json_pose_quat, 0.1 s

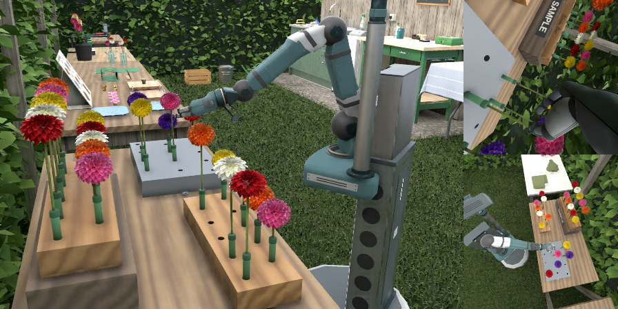R 528 375 179, 92 4 -38, -3 100 5, 10, tips 15 29 124, 15 65 125, 6 44 74. Base. Camera -477 1546 581, 53 -78 -34, -83 -56 1
{"arm": {"position": [0.528, 0.375, 0.179], "rotation": [0.557, 0.003, 0.830, 0.029], "gripper": 0.010, "thumb": [0.015, 0.029, 0.124], "index": [0.015, 0.065, 0.125], "middle": [0.006, 0.044, 0.074]}, "base": [0.000, 0.000, 0.000]}

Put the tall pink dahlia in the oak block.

{"arm": {"position": [0.560, 0.372, 0.172], "rotation": [0.557, 0.018, 0.830, 0.020], "gripper": 0.011, "thumb": [0.015, 0.028, 0.124], "middle": [0.006, 0.043, 0.074]}}
